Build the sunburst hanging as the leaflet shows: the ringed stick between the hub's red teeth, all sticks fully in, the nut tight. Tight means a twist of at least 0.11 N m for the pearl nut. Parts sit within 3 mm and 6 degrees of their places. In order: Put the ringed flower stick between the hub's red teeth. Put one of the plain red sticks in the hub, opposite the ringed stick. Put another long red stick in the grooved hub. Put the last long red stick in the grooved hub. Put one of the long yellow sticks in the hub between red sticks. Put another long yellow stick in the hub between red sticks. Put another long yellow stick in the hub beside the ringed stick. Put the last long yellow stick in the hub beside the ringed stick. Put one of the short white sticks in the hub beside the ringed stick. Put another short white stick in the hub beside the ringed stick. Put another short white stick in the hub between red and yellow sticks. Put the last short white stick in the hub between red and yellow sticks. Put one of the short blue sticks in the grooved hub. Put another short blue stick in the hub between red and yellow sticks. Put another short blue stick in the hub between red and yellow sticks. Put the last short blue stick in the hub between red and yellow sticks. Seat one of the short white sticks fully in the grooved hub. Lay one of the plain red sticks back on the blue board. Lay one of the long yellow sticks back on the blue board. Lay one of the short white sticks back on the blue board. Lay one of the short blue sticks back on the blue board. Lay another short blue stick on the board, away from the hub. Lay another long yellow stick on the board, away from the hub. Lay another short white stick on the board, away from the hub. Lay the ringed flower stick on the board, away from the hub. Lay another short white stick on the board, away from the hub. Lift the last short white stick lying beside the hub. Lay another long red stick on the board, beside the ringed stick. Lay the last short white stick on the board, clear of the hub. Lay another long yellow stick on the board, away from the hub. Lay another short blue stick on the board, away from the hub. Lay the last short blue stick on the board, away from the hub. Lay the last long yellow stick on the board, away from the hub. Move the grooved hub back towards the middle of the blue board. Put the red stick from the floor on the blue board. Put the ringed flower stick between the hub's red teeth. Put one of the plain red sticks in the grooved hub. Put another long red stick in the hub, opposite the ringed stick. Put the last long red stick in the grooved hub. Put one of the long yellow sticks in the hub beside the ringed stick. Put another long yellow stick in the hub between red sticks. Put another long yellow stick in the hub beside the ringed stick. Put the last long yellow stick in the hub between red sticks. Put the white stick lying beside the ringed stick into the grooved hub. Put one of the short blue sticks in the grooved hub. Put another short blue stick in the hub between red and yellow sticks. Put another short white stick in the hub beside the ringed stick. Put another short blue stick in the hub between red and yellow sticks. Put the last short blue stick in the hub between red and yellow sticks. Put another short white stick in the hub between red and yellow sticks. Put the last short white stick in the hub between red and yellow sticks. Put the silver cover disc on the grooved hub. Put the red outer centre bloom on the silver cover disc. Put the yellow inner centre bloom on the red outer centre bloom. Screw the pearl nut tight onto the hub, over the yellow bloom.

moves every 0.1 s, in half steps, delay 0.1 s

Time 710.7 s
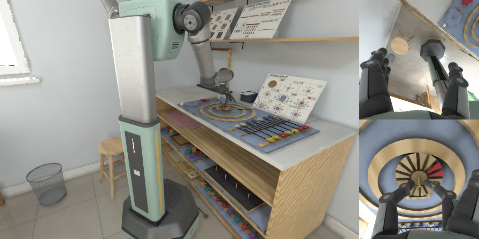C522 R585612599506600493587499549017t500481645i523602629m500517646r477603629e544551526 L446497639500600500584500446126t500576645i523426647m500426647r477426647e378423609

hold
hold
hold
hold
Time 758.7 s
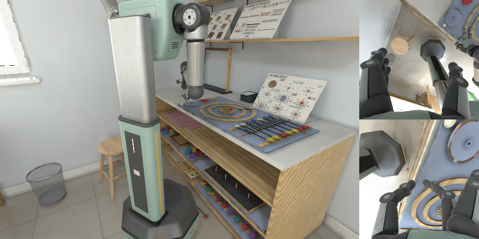C522 R515599592506599509558489581015t500483645i523602629m500515647r477600632e521562500 L446497639500600500584500446126t500576645i523426647m500426647r477426647e379423610

hold
hold
hold
hold
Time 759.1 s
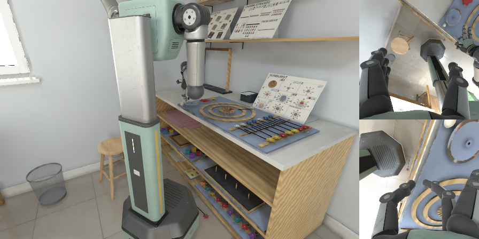C522 R515599592506599509558489581015t500483645i523602629m500515647r477600632e521562500 L446497639500600500584500446126t500576645i523426647m500426647r477426647e378423610

hold
hold
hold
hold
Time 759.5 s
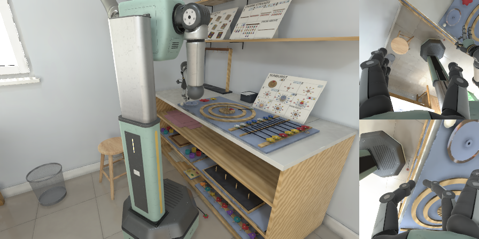C522 R515599592506599509558489581015t500483645i523602629m500515647r477600632e521562500 L446497639500600500584500446126t500576645i523426647m500426647r477426647e378423610

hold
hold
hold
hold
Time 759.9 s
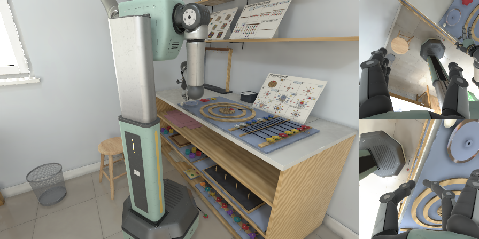C522 R515599592506599509558489581015t500483645i523602629m500515647r477600632e521562500 L446497639500600500584500446126t500576645i523426647m500426647r477426647e378423610

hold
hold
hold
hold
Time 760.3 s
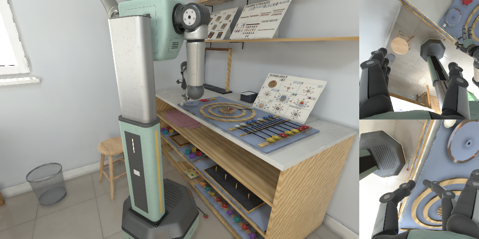C522 R515599592506599509558489581015t500483645i523602629m500515647r477600632e521562500 L446497639500600500584500446126t500576645i523426647m500426647r477426647e378423610

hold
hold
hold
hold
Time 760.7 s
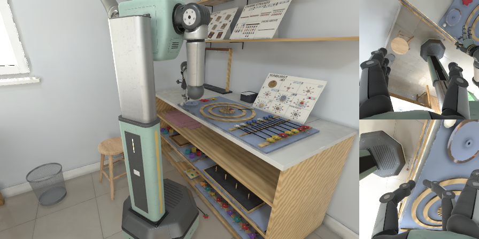C522 R515599592506599509558489581015t500483645i523602629m500515647r477600632e521562500 L446497639500600500584500446126t500576645i523426647m500426647r477426647e378423610

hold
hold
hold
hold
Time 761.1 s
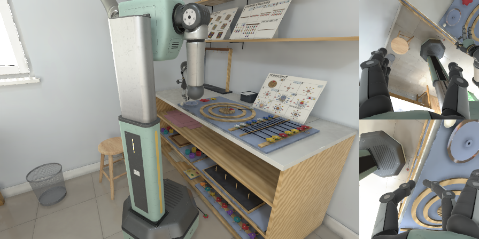C522 R515599592506599509558489581015t500483645i523602629m500515647r477600632e521562500 L446497639500600500584500446126t500576645i523426647m500426647r477426647e378423610

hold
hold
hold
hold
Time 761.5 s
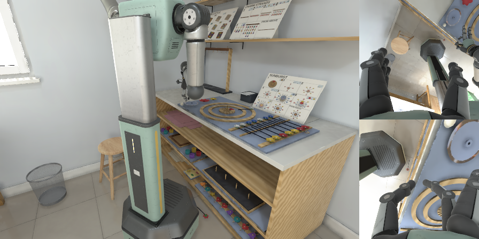C522 R515599592506599509558489581015t500483645i523602629m500515647r477600632e521562500 L446497639500600500584500446126t500576645i523426647m500426647r477426647e378423610

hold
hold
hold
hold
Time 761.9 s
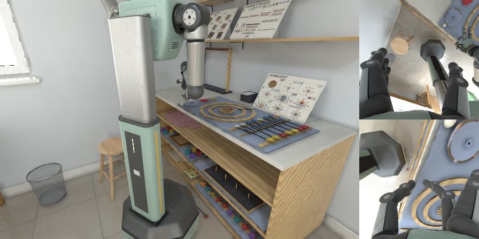C522 R515599592506599509558489581015t500483645i523602629m500515647r477600632e521562500 L446497639500600500584500446126t500576645i523426647m500426647r477426647e378423610

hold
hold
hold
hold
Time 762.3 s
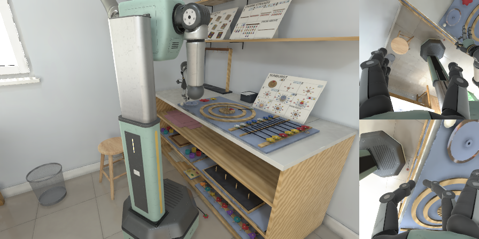C522 R515599592506599509558489581015t500483645i523602629m500515647r477600632e521562500 L446497639500600500584500446126t500576645i523426647m500426647r477426647e378423610

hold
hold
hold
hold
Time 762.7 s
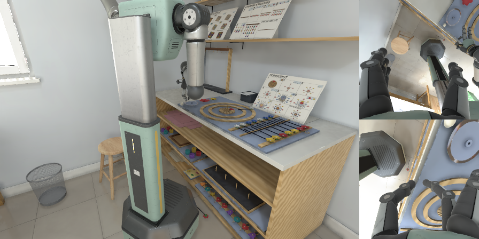C522 R515599592506599509558489581015t500483645i523602629m500515647r477600632e521562500 L446497639500600500584500446126t500576645i523426647m500426647r477426647e378423610

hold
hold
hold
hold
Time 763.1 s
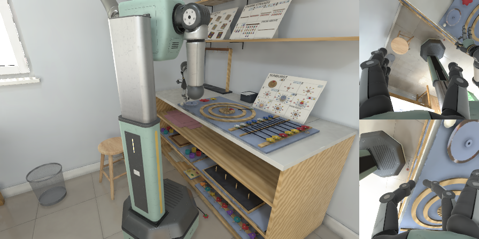C522 R515599592506599509558489581015t500483645i523602629m500515647r477600632e521562500 L446497639500600500584500446126t500576645i523426647m500426647r477426647e378423610

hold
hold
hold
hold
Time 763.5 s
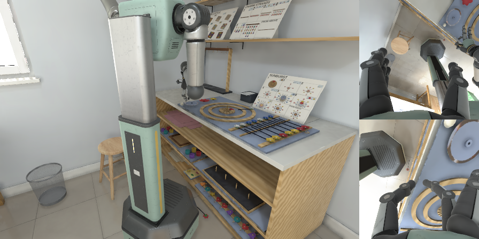C522 R515599592506599509558489581015t500483645i523602629m500515647r477600632e521562500 L446497639500600500584500446126t500576645i523426647m500426647r477426647e378423610

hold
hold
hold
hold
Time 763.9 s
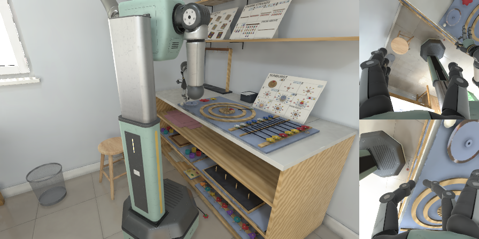C522 R515599592506599509558489581015t500483645i523602629m500515647r477600632e521562500 L446497639500600500584500446126t500576645i523426647m500426647r477426647e378423610

B499500499
B492501494
B480504486
B467507476
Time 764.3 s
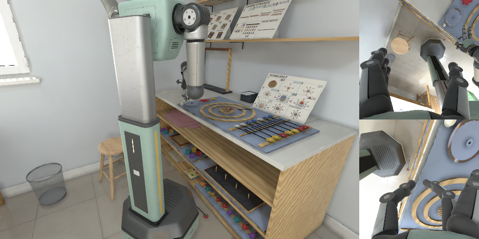C522 R515599589506599508560490579015t500483645i523602629m500515647r477600632e518562495 L447498638500600500583500445126t500576645i523426647m500426647r477426647e378423608

B456510468
B447511463
B442513459
B440514456
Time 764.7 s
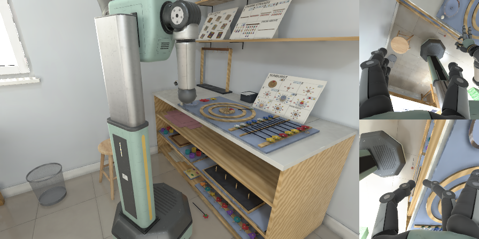C522 R507598569507599508567489573015t500483645i523602629m500515647r477600632e500562473 L444497623500600500578500437126t500576645i523426647m500426647r477426647e372423601

B442513457
B445512460
B453511465
B463508473
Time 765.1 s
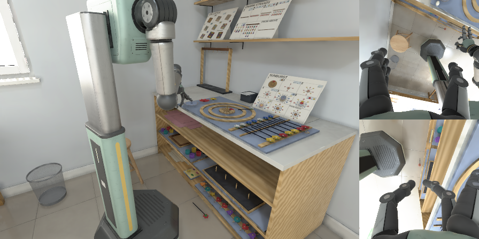C522 R496599546508599507576489564015t500483645i523602629m500515647r477600632e478562453 L441497607500600500569500428126t500576645i523426647m500426647r477426647e368423594

B474505481
B487503491
hold
hold
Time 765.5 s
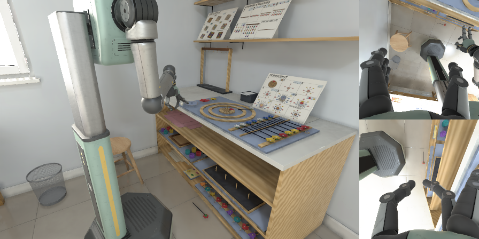C522 R490598537509599507579489561015t500483645i523602629m500515647r477600632e471562447 L438497601501600501566500425126t500576645i523426647m500426647r477426647e366423592

hold
hold
hold
hold
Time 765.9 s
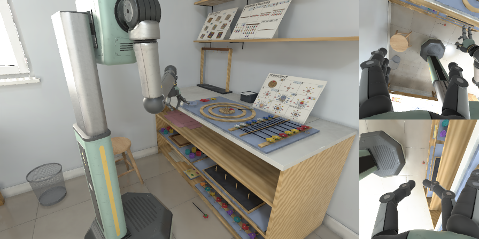C522 R492599538508599507579490561015t500483645i523602629m500515647r477600632e471562447 L439497602500600500566500425126t500576645i523426647m500426647r477426647e365423593

hold
hold
hold
hold
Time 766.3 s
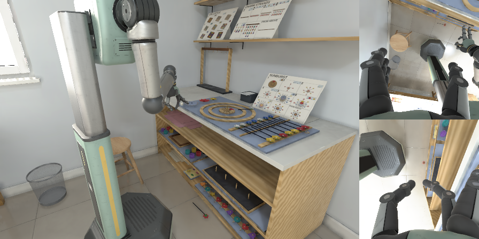C522 R491599538508599507579489561015t500483645i523602629m500515647r477600632e471562447 L439497602500600500566500425126t500576645i523426647m500426647r477426647e365423593

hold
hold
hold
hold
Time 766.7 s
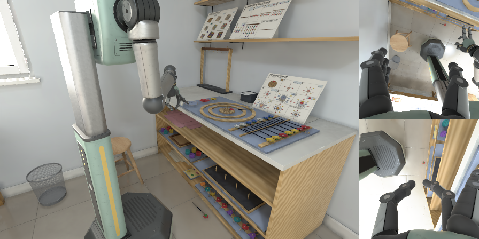C522 R491599538508599507579489561015t500483645i523602629m500515647r477600632e471562447 L439497602500600500566500425126t500576645i523426647m500426647r477426647e365423593

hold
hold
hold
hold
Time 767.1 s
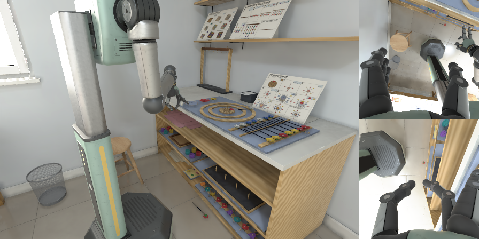C522 R491599538508599507579489561015t500483645i523602629m500515647r477600632e471562447 L439497602500600500566500425126t500576645i523426647m500426647r477426647e365423593

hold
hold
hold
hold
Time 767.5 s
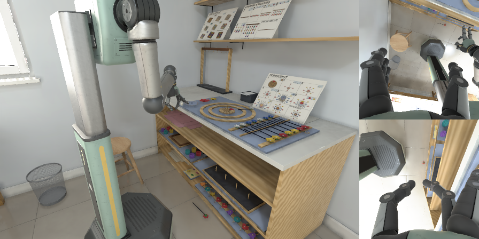C522 R491599538508599507579489561015t500483645i523602629m500515647r477600632e471562447 L439497602500600500566500425126t500576645i523426647m500426647r477426647e365423593

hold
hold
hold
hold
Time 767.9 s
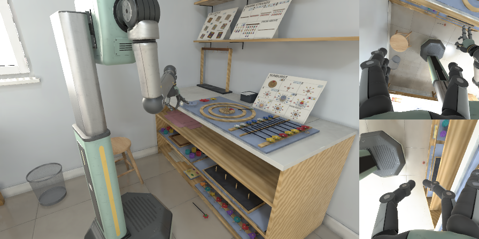C522 R491599538508599507579489561015t500483645i523602629m500515647r477600632e471562447 L439497602500600500566500425126t500576645i523426647m500426647r477426647e365423593

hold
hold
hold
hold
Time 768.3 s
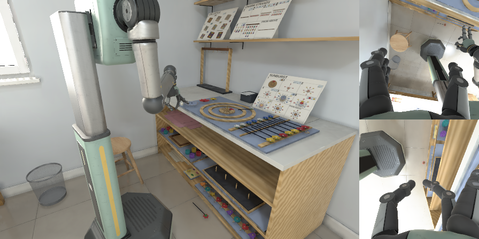C522 R491599538508599507579489561015t500483645i523602629m500515647r477600632e471562447 L439497602500600500566500425126t500576645i523426647m500426647r477426647e365423593

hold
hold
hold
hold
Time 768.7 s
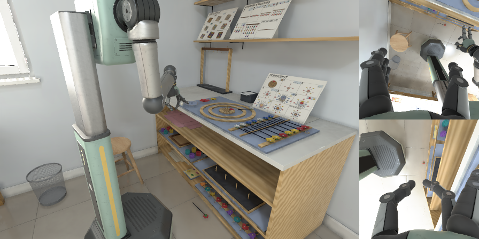C522 R491599538508599507579489561015t500483645i523602629m500515647r477600632e471562447 L439497602500600500566500425126t500576645i523426647m500426647r477426647e365423593

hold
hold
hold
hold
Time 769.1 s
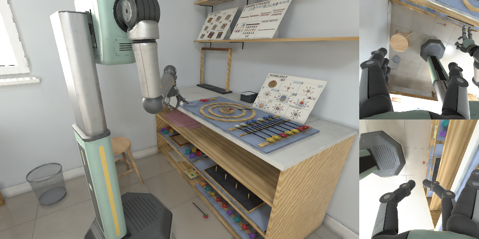C522 R491599538508599507579489561015t500483645i523602629m500515647r477600632e471562447 L439497602500600500566500425126t500576645i523426647m500426647r477426647e365423593

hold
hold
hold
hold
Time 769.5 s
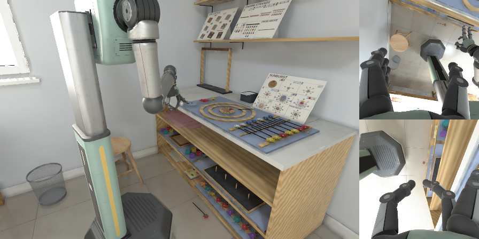C522 R491599538508599507579489561015t500483645i523602629m500515647r477600632e471562447 L439497602500600500566500425126t500576645i523426647m500426647r477426647e365423593

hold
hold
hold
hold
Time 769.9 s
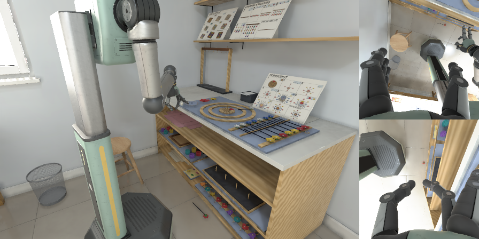C522 R491599538508599507579489561015t500483645i523602629m500515647r477600632e471562447 L439497602500600500566500425126t500576645i523426647m500426647r477426647e365423593

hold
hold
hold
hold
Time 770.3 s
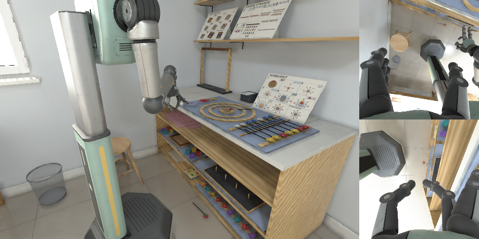C522 R491599538508599507579489561015t500483645i523602629m500515647r477600632e471562447 L439497602500600500566500425126t500576645i523426647m500426647r477426647e365423593

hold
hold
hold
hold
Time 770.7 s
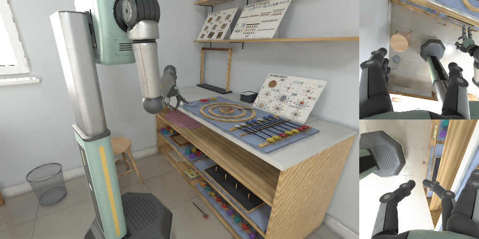C522 R491599538508599507579489561015t500483645i523602629m500515647r477600632e471562447 L439497602500600500566500425126t500576645i523426647m500426647r477426647e365423593

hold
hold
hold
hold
